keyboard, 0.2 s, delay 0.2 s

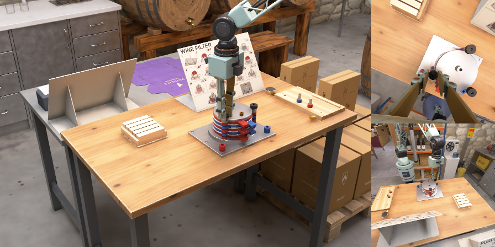R 136 772 1479, 0 100 0, 62 0 78, 30. Camera 899, -1 48 88, 100 2 0

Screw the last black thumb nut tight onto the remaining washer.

> e17 x10
